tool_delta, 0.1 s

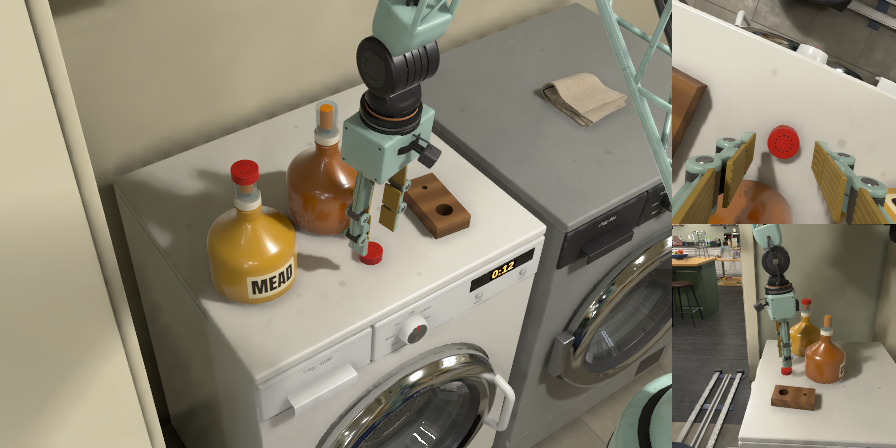R 65 948 981, -6 100 5, -67 0 -75, 66. Camera 1020, 0 69 72, 100 0 0

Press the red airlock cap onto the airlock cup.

R500500512500500500500
